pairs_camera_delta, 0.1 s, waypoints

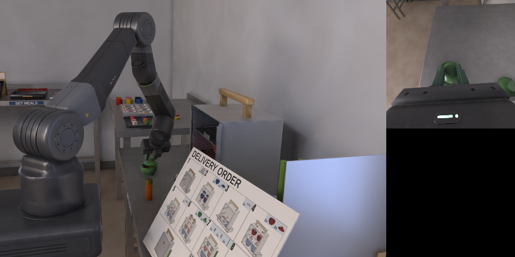R -177 119 1440, -28 52 81, 93 -7 37, 28. Base. Camera 1306, 3 -97 -24

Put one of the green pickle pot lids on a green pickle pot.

position x=-9 y=+6 z=+3 rotation rx=+0.0 ry=+0.2 rz=+0.2 grip=-26 | base forward=+0 left=-1 turn_left=+0.0
